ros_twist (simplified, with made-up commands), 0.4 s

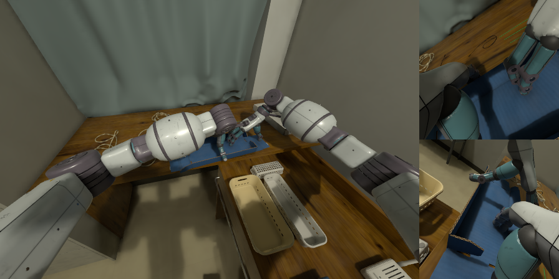R 769 -289 113, 0 3 -100, -8 100 3, 119, tips 22 -27 144, 30 143 145, 7 141 147. L 732 -125 119, -10 -2 -99, -98 -17 10, 119, tips 21 43 132, 30 -151 138, 6 -153 137. Base. Head -9 40. Camera 226 -12 611, 76 -11 -64, -15 -99 0

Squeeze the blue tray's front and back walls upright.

right_twist: {linear: {x: 0.000, y: 0.001, z: 0.001}, angular: {x: 0.00, y: 0.00, z: 0.00}}
right_gripper: {position: 0.119}
right_thumb: {thumb_x: -0.002, thumb_y: 0.001, thumb_z: 0.000}
right_index: {index_x: 0.000, index_y: 0.000, index_z: 0.000}
right_middle: {middle_x: -0.004, middle_y: 0.009, middle_z: -0.001}
left_twist: {linear: {x: -0.008, y: -0.001, z: 0.005}, angular: {x: 0.01, y: -0.07, z: 0.00}}
left_gripper: {position: 0.119}
left_thumb: {thumb_x: -0.001, thumb_y: -0.004, thumb_z: 0.001}
left_index: {index_x: 0.000, index_y: 0.004, index_z: 0.001}
left_middle: {middle_x: 0.000, middle_y: 0.003, middle_z: 0.003}
cmd_vel: {linear: {x: 0.000, y: 0.000}, angular: {z: 0.000}}
head: {pan: 0.00, tilt: 0.00}
